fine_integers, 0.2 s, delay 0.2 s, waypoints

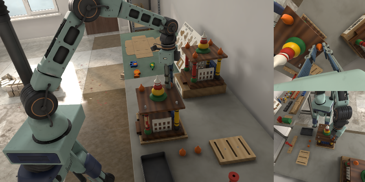R 499 321 211, 1 0 -100, 35 94 1, 26. Base. Camera 471 -565 765, -13 82 -55, 99 9 -10
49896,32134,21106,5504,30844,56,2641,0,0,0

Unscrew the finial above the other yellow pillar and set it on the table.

50136,32174,20993,-9497,29876,-106,1690,-27,14,0
